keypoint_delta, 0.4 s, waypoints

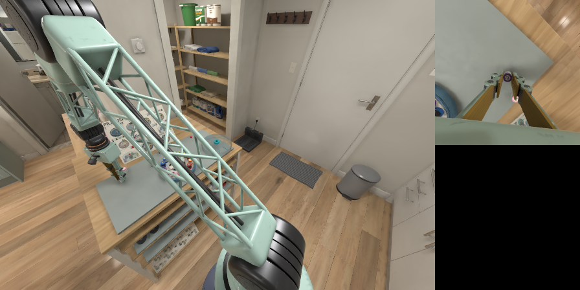R -574 688 543, -1 100 0, -97 -1 23, 25. Base. Camera 746, 0 64 77, 100 0 0

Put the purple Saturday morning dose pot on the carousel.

R552464513498500502506500497 B500500500
